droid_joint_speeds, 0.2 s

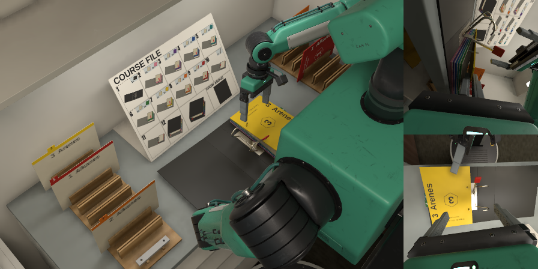R joints 63 53 -90 111 81 -73 52, 458 -217 980, -17 18 -97, -8 98 19, 110. L joints 28 -7 -115 76 -59 -80 20, 340 -242 893, 89 -45 -8, 9 -1 100, 6. Torso joints 836. Base. Camera -86 574 2086, 42 -43 -79, -72 -70 0

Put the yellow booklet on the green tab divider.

[0.01, 0.02, -0.02, 0.06, -0.10, 0.01, -0.02, 0.37, -0.05, 0.07, -0.04, 0.14, -0.06, -0.10, -0.07, 0.93, 0.000, 0.000, 0.000, 0.00]
